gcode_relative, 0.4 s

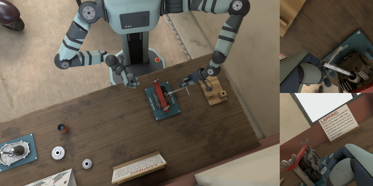R 377 -15 101, 28 94 -17, 96 -29 -1, 0, tips 17 37 67, 15 40 104, 5 37 62, -8 34 55. L 434 197 131, 18 -94 -28, 32 -21 93, 0, tips 12 -52 97, 18 -35 103, 4 -24 94, -9 -37 46. Base. Camera 834 -45 1335, -31 2 -95, 13 99 -2

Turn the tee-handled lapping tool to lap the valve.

T1 G91 G1 X0.3 Y-0.3 Z-0.1
T2 G91 G1 X8.9 Y-0.8 Z8.8 A-4.0 B47.5 C13.4 S0.0
